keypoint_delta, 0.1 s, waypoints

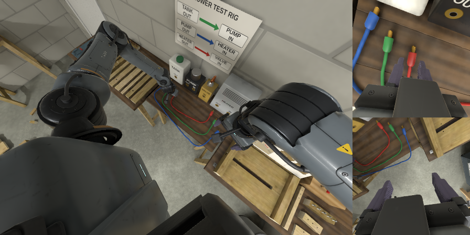R 191 449 79, 0 100 0, 52 0 -85, 94. L -17 830 476, 18 93 30, 85 0 -52, 35. Base. Camera 870, 0 95 31, 100 0 0

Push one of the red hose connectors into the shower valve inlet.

R500500500 L502513502502498501502498502 B500500500
